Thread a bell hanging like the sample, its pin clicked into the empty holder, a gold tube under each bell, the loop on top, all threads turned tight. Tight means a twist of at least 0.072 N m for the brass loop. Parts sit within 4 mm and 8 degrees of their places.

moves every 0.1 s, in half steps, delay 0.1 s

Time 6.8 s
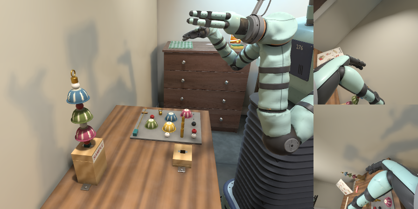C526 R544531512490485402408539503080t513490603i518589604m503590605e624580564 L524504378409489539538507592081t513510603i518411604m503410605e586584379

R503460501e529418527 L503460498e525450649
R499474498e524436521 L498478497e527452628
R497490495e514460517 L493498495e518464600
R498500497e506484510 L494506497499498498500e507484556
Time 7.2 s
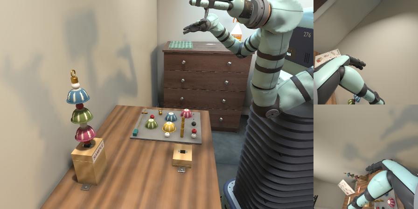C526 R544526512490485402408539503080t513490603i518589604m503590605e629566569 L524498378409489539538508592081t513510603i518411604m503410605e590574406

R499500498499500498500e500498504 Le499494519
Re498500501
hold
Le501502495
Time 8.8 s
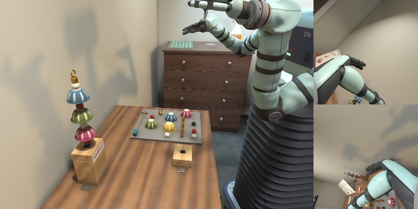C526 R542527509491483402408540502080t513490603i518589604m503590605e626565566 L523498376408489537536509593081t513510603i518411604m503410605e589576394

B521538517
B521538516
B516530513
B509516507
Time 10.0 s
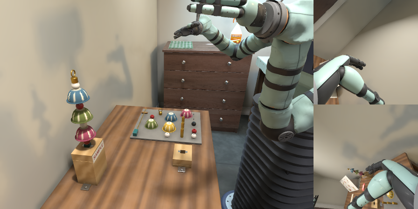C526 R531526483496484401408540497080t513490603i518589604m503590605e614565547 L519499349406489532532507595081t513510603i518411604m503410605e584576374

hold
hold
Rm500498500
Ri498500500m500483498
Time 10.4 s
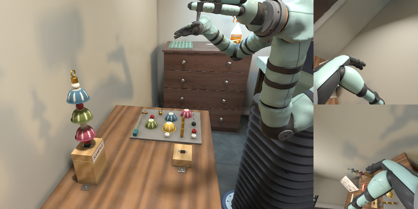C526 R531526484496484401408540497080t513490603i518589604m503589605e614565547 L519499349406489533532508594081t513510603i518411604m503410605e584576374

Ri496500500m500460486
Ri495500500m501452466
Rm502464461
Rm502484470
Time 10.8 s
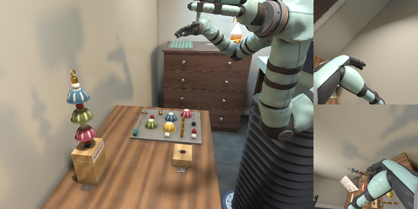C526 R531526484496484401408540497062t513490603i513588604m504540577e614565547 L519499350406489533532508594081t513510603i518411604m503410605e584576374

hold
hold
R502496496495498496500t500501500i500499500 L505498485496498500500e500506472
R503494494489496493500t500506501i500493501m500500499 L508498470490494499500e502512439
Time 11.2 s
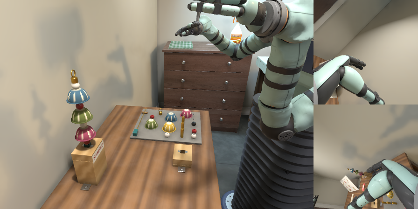C526 R531526484496483402409541496059t513490603i513587605m505537563e613566547 L519499349406490532531509595081t513510603i518411604m503410605e584577371

R506490490480496486500t500512501i500488501 L513500449483492498500e508514406
R506490487475494480500t500515501i500490500 L519500432477488499500e521514380
R505490485472492479500t500513500 L519500425474486499500e532510378
R505488485470492480500t500512500i500494499 L519498427474488499500e534504402
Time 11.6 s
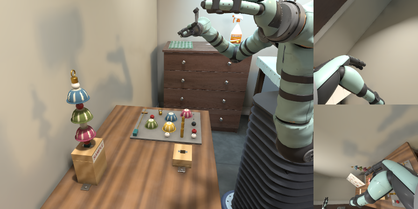C526 R532524482497466406416551484038t513504605i513574606m505537562e612569545 L522500335403496525523524594081t513510603i518411604m503410605e589579348

R506488487469492478500t500513500i500491500 L515498445479490500500e528504436
R507490489471492477500t500512500i500489500 L510498465487494501500
R506490490471492477500t500510500i500489500 L506498483493496499500
R505490488469492478500t500502499i500496499
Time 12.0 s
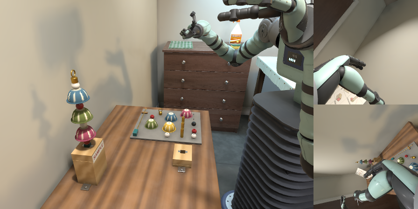C526 R533522479495447415427560467020t513517605i513563606m505537562e611573541 L524500327402499520519534592081t513510603i518411604m503410605e594580338

R505490488469494478500t501514497i502484496m500500498
R505490488472494479500t500501500i500497500m499500500
R502492487472492479500t500506499i500492499m500500499
R500494488469492478500t501516495i502484495m500500498
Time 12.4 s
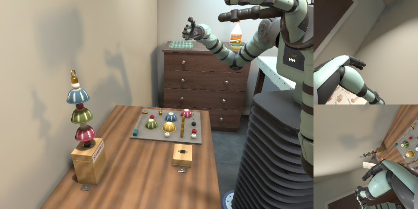C526 R533520477488431429440562450010t513523604i513555605m505536561e611578537 L524500327402500520518534592081t513510603i518411604m503410605e594580338

R501494490469492478500t499498501i499503501m500500501
R501494493471492477500
R498496492473492476500t499489503
R498496492473490476500
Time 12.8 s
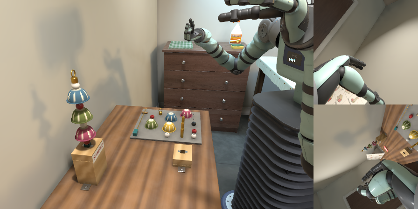C526 R532519476478420444455559433010t512523604i513556606m505536562e611582533 L524500327402500520518534592081t513510603i518411604m503410605e594580338

R496496493474490475500
R496498493474490475500
R495500496474490475500
R494500497474490475500
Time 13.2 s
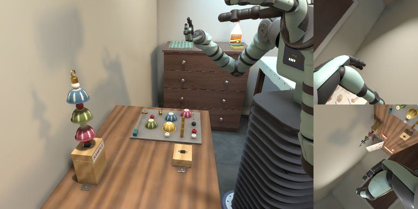C526 R530519475466416458471551419013t513521604i513557606m505537562e611584530 L524500327402500520518534592081t513510603i518411604m503410605e594580338

R492500498474492475500
R490502499474492475500
R490502499474490475500
R492502498474490474500
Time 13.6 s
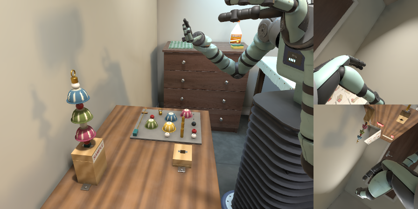C526 R527520476452417472486539409013t513521604i513557606m505537562e611586528 L524500327402500520518534592081t513510603i518411604m503410605e594580338

R492502498474490474500
R492502498473490476500
R492502498473492476500
R490504499474492475500
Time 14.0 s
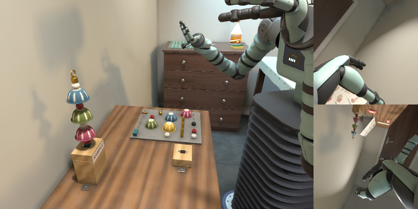C526 R524521476438423485499520402013t513521604i513557606m505537562e611587526 L524500327402500520518534592081t513510603i518411604m503410605e594580338

R489506497474490475500
R486506496474490474500
R484510496475490473500
R479516496476490474500
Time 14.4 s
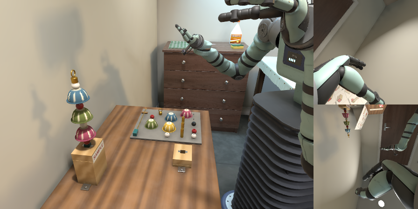C526 R520524475424435493509501400013t513521604i513557606m505537562e610587527 L524500327402500520518534592081t513510603i518411604m503410605e594580338

R479520496474492475500
R480520493474492474500
R480520493475490473500
R480520493475490473500
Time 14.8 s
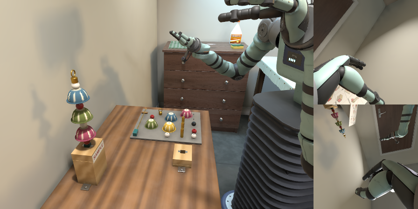C526 R514530474413451498514479403013t513521604i513557606m505537562e609587526 L524500327402500520518534592081t513510603i518411604m503410605e594580338

R480522493475492473500
R480522493476492474500
R479520496476492474500
R480520493474490474500
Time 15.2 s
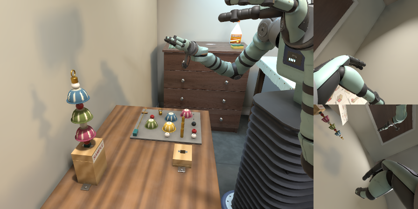C526 R509536473405470499513459410013t513521604i513557606m505537562e606586527 L524500327402500520518534592081t513510603i518411604m503410605e594580338

R482520492474490474500
R480520493475492473500
R482522492475492473500
R482522492476492474500
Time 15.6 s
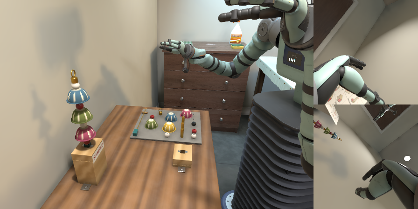C526 R504542471401490497509440421013t513521604i513557606m505537562e604584527 L524500327402500520518534592081t513510603i518411604m503410605e594580338

R481522490476492474500
R481524490475492473500
R481526488475494473500
R479528487475496473500
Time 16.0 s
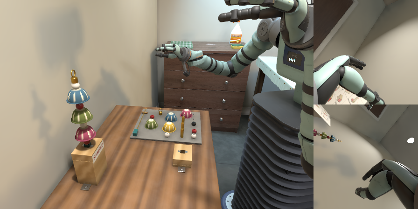C526 R499548468401510491498425433013t513521604i513557606m505537562e600583527 L524500327402500520518534592081t513510603i518411604m503410605e594580338

R479530484474496471500
R480530481476496470500
R480530481477496472500
R481532483477494472500
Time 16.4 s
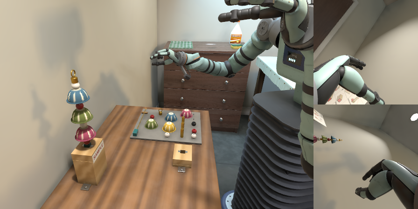C526 R494556464406530484482416448013t513521604i513557606m505537562e596583525 L524500327402500520518534592081t513510603i518411604m503410605e594580338

R483532482477494472500
R482532480476496470500
R482532480476496470500
R482530480475496473500e475492493
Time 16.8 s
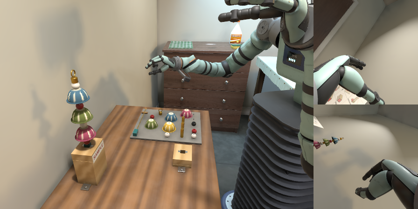C526 R490565460415546474465414462013t513521604i513557606m505537562e592582523 L524500327402500520518534592081t513510603i518411604m503410605e594580338

R484532479475496473500e477492492
R485532481477496472500e476492491
R486532480476496470500
R485532478476496470500
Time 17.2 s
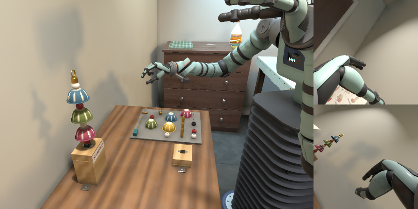C526 R486573455428558462447419476013t513521604i513557606m505537562e587581521 L524500327402500520518534592081t513510603i518411604m503410605e594580339

R485530478479498471500
R488532479479502471500
R490530478479504468500
R489528476481504467500
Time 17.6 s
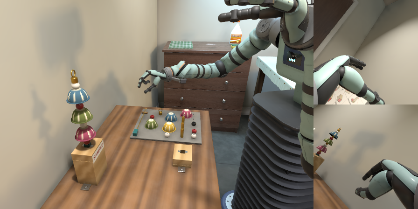C526 R484581449443566452429431489013t513521604i513557606m505537562e583580518 L524500327402500520518534592081t513510603i518411604m503410605e594580339

R489528476482504469500
R492530477480504470500
R492530477481504467500
R492528477481506467500
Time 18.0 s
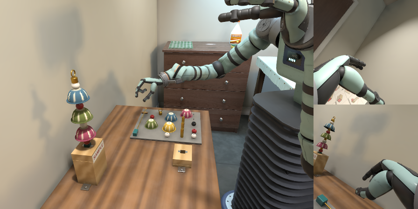C526 R482589444458571444414450500013t513521604i513557606m505537562e578580513 L524500326402500520518534592081t513510603i518411604m503410605e594580339

R493528476482506469500
R492528474482504469500
R493530476481504467500
R493530476479506468500
